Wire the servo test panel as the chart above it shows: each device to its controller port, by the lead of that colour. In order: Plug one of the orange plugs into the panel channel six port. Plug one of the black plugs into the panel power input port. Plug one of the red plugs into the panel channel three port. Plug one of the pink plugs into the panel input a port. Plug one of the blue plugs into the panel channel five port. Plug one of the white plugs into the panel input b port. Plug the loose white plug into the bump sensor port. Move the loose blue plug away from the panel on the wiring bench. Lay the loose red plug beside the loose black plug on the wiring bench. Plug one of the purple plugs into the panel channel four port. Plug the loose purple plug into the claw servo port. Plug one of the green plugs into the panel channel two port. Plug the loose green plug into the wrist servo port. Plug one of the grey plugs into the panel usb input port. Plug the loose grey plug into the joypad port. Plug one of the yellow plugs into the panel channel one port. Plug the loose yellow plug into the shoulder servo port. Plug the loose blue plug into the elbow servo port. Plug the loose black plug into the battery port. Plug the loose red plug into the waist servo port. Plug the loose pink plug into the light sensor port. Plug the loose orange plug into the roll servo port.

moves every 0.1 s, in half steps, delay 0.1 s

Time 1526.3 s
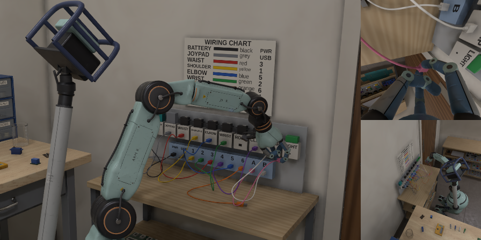C513 R593624623542585532568448551021t500528601i513503642m487503642e486563575

R555488521501448498500
R553492524501452498500
R545500528501466498500
R535508530501480498500
R523510525501490498500
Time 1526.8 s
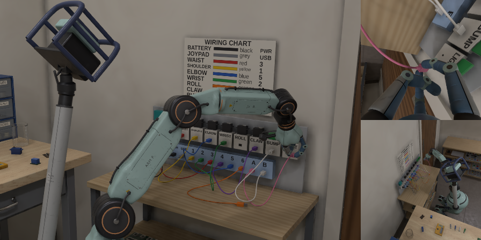C513 R606623631528585545545447572021t500528601i513503642m487503642e506575577

R514510517
R505504510
hold
hold
hold
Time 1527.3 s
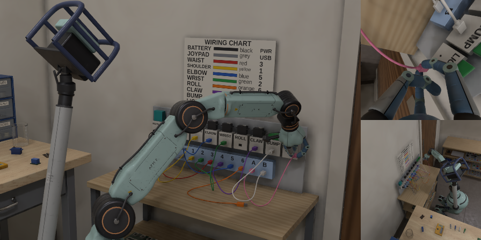C513 R607624633528585546544447572021t500528601i513503642m487503642e508577578

hold
R495504506
R488508514
R485508521501500498500
R482508524
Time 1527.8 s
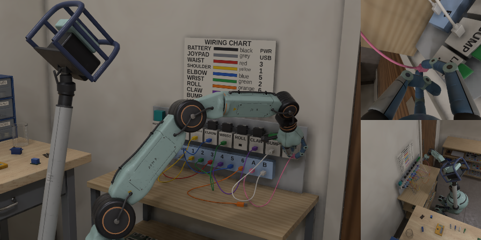C513 R605625636528584546544446572021t500528601i513503642m487503642e506576579

R480508523503500500500
R482508521
R491506519501500498500
R500502516
R507500514
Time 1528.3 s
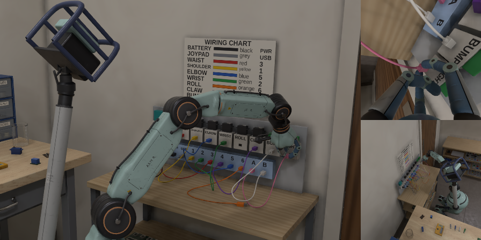C513 R602627642529583547544445571021t500528601i513503642m487503642e503575580

R508500512
R506502511
R506502511
hold
R503502505
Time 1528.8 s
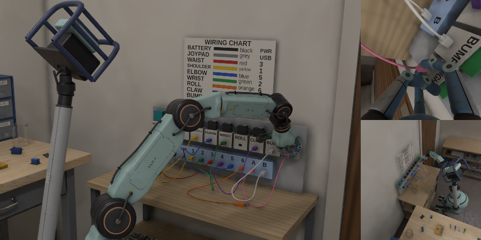C513 R604627644529583547544445571020t500528601i513500641m487501641e505577581

hold
hold
hold
Rt500499499i501503498m499503498
Ri507506499m493505499
Rt500500501m493506498
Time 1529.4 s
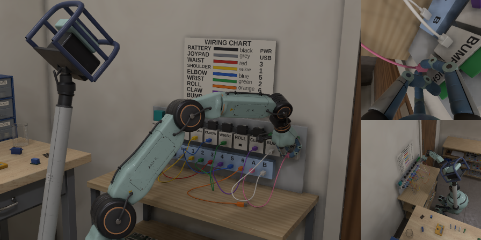C513 R604627644529583547544445571022t500528600i514501640m486502640e506577581

Ri507506498m493506498
Ri508507502m492507502
Rt500500502i503505505m498504505
Rt500500501i497502504m504501504
Ri495500503m506500503
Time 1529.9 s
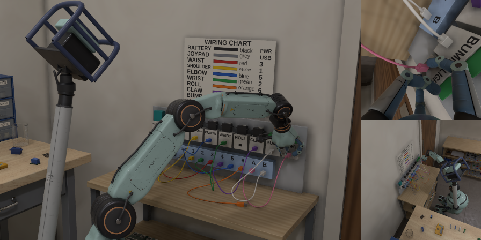C513 R604627644529583547544445571037t500528602i523511642m477511642e506577581

Ri497500503m503501503
Ri500501503m500501503
hold
hold
R495500490
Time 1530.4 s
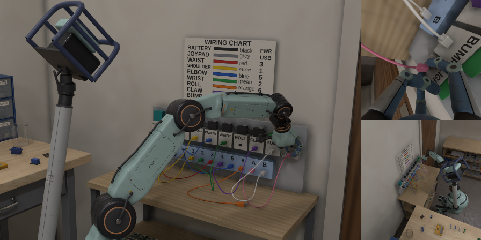C513 R604627644529583547544445571033t500528603i520511646m480511646e506577581

R489500482498502499500
R484500478493500496500
R483500483488500495500
R489500491491500495500
hold
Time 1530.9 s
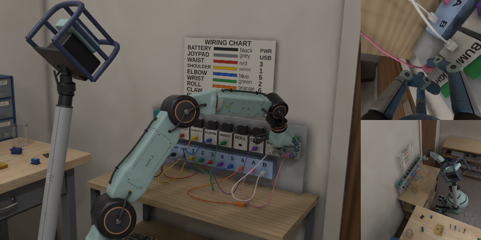C513 R600627640532585542542447574033t500528602i520511646m480511646e500573580

hold
hold
Ri492496501m508495501
hold
Ri491495500m509495500
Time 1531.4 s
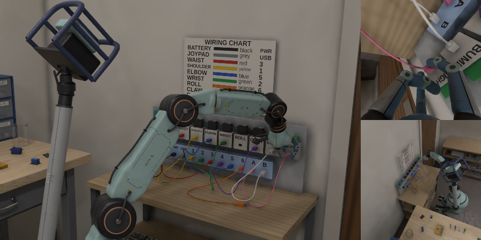C513 R600627640532585542542448574027t500528602i516509647m485508647e500573580

hold
hold
hold
hold
hold
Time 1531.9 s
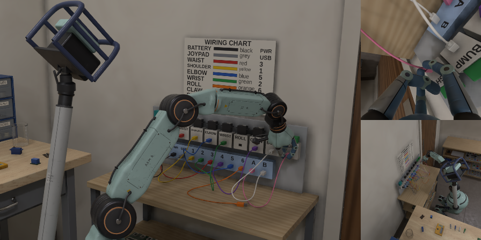C513 R600627640532585542542448574019t500528603i511506647m489506647e500573580

hold
R503500503
R506500508t500500498
R508498509
R508498512i499502500m500503500
R510500516i498506501m500506501
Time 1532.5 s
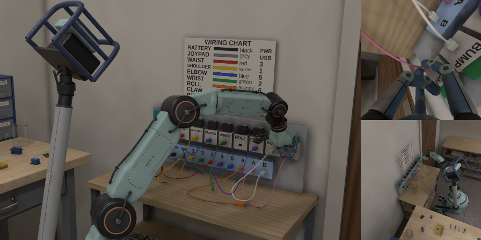C513 R602627641532585542542448574017t500528601i511501646m490501645e502574581

R511498518i497511502m501511502
R510498519500500500500t500500501i497516504m500517504
R513498522i500518505m498519505
Rt500500502i503519506m497519506
R510498522
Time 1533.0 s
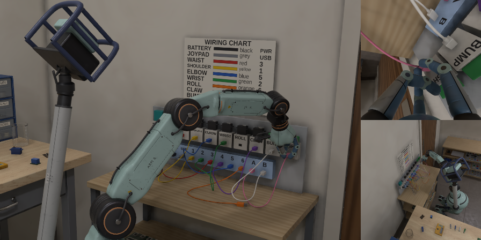C513 R603626642531586540543449575017t500528602i511497645m490498645e504576582

R510502522
R510504519
R503504508
R496500499
R491496492
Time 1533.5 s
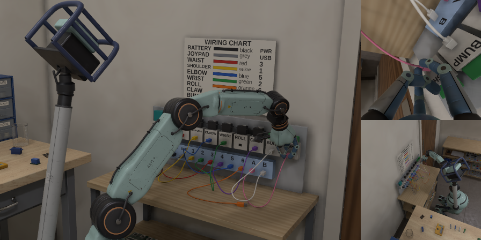C513 R602626641532586541542449575017t500528603i511501647m490502647e503575581

R491494489
R497496495t500500499i499503497m500502498
R500498500i502500498m500498497
Ri502493497m499495497
Rt500500501i500491496m500496499
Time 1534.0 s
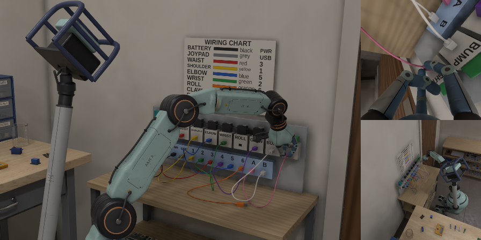C513 R601626640532585541542448574021t500528602i512508647m489507646e501573580

Rt500500501i498496499m500499500
Ri497500500m501500501
Rt500500499i509509501m491506500
Ri509507500m491506500
Ri509506500m491506500
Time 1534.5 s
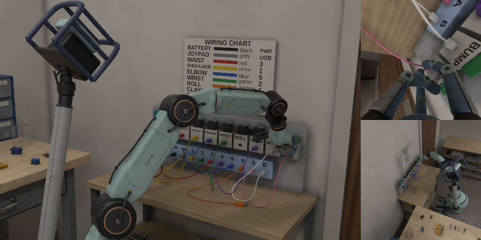C513 R601626639532585541542448574027t500528602i516509646m484509646e501573580

Ri507505501m493505501
Rt500500501
hold
hold
hold
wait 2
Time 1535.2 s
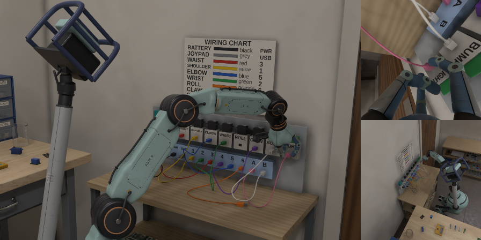C513 R601626639532585541542448574038t500529603i523513647m477513647e501573580

R505502510
R511504518
R514506520
R511504518
R505502512
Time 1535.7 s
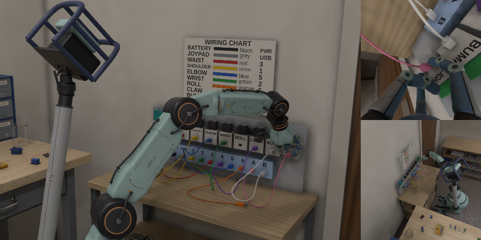C513 R603626643532585541542448574038t500528603i523513647m477513647e504576582

hold
hold
hold
hold
R497500492
R490500484
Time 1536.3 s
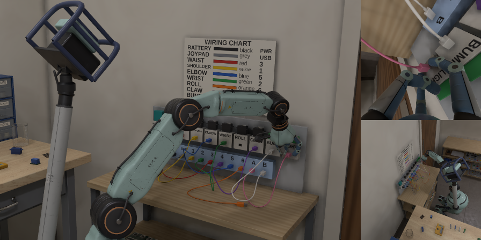C513 R603627644532585541542448574038t500528603i523513647m477513647e504576582

R486502480497500495500
R486504483495500490500
R491502489
R497500497498500499500
hold
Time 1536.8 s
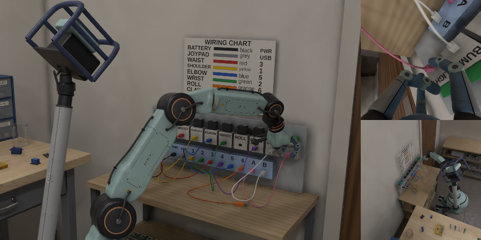C513 R600627640536584540540448575038t500528603i523513647m477513647e499572580

R500500500
Ri492495500m509495500
Ri492495501m508495501
Ri492495501m509495501
Ri492495499m508495499
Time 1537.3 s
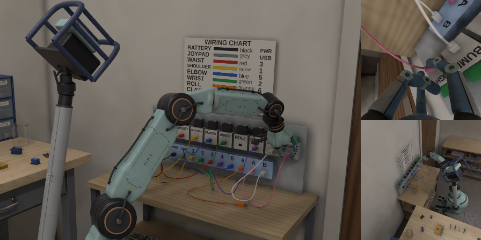C513 R600627640536585540540448576028t500529603i516509648m484509648e499572580

hold
hold
Ri498499500
hold
hold
hold
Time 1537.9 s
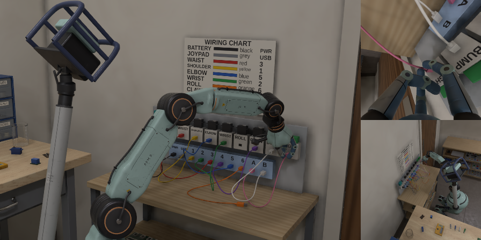C513 R600627640536585540540448576019t500528603i511506647m490506647e499572580

Rt500500499
Rt500500498
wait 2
R502500504
R505500507t500500501
R506500508
R506502508t500500502
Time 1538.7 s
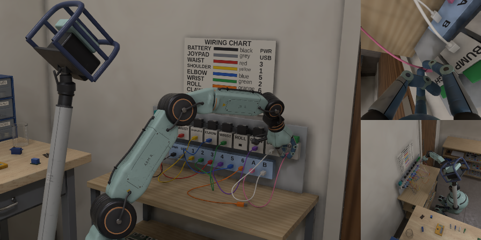C513 R601627640536585540540448576019t500528601i511505647m490505646e500573581

R508500509i499502500m501502500
R509500511i499504500m501505501
R511500515t500500498i498508501m501509502
R511500518i497514501m500514503
R511500518i498516503m499518504
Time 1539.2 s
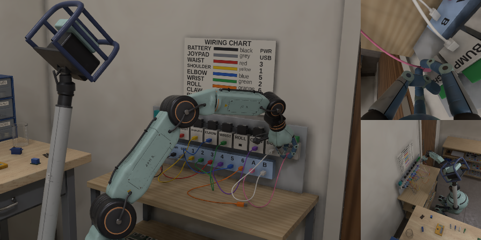C513 R602627642535585539540449576017t500528602i511499645m490499645e502574582

R511500520i500518504m495520505
R513498522
R513498522
R511502518
R508506509t500500502i499517504m507491496
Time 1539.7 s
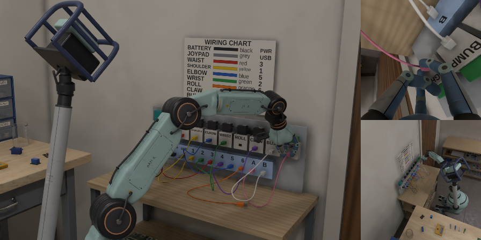C513 R603626644535585539540449576025t500528601i510496644m485515650e503576583

R500504497i504519506m510484494
R493502486i507521507m510485494
R489496480t500500499i509523507
R487494481t500499498i508523506
R492496488i502517502
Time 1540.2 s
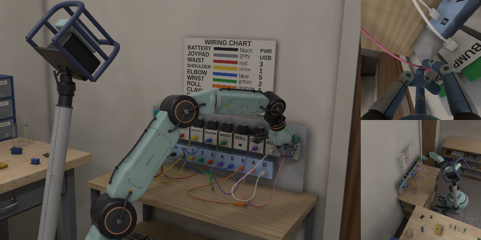C513 R601626641535585540540448576022t500528602i516514650m493502645e499572581

Rt500500499i495498498
Ri493486496
Rt500500501i494483496
Ri500502500m496502501
Rt500500502i506505501m491506501
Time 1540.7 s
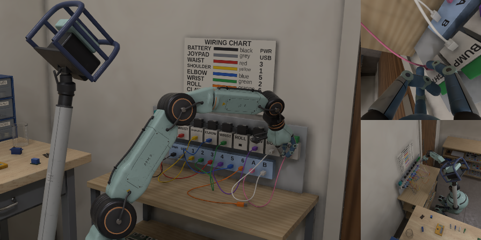C513 R601626639536585540540448576017t500528601i512510648m494502644e499572580

Ri509505500m491507501
Ri509499499m490507502
Rt500500498i506498498m489508502
hold
Ri502499499
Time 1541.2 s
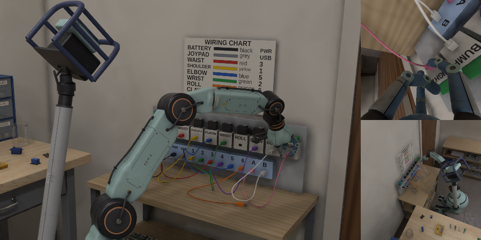C513 R601626639536585540540448576034t500528601i521514648m481511646e499572580

hold
hold
Rt500500501
Rt500500502
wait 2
R494490492
R487480484
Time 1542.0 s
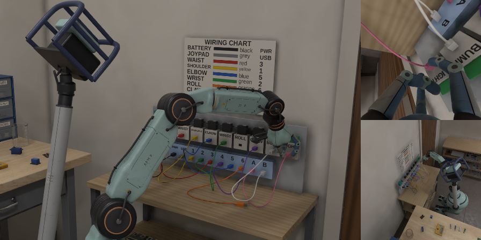C513 R600625639536585540540448576038t500528602i523513647m477513647e498571580

R477472475500506500500
R465470467499514502500
R455480466500526503500
R450494470503538503500
R446504474503546503500
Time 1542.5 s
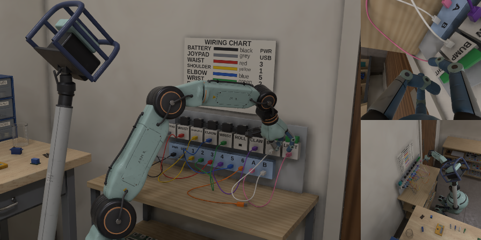C513 R593619632539585536548448570038t500528602i523513647m477514647e489565577

R444508476502550504500
R444512476502552504500
R446512477503552503500
R446512477503552503500
R446514477503552503500
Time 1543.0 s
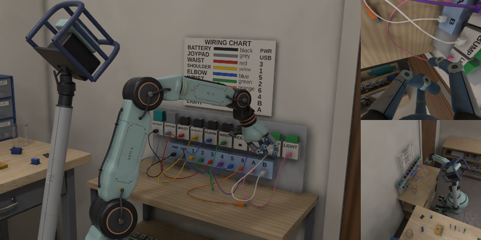C513 R577622624551585516577447535038t500528602i523513647m477514647e470558571

R439522479503548503500
R431532482503544503500
R422542483503542503500
R417550486503538500500
R415556488503536500500
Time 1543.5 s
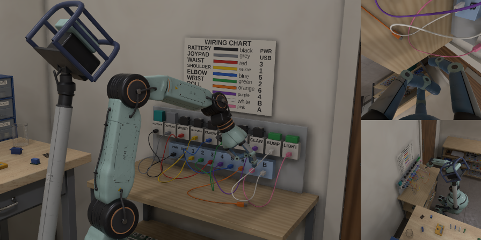C513 R561629618552585498585448502038t500528602i523513647m477514647e462556566

R423556492503534503500
R446556498503526503500
R471556509502516501500
R494556516500508500500
R507552519
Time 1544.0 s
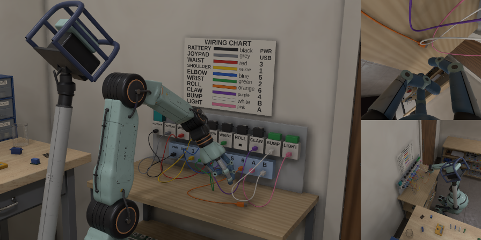C513 R543646617551585486582447478038t500528602i523513647m477514647e463556566

R508538515
R505524510502500501500
R503510505
hold
R500500500
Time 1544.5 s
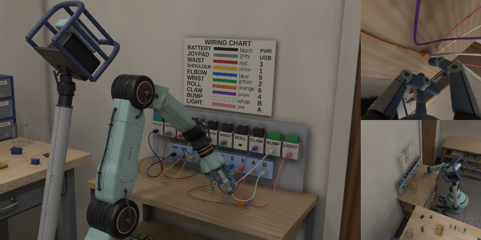C513 R545654620550585486582448477038t500528602i523513647m477514647e466557571

hold
hold
hold
Ri497498500m503498500
hold
hold
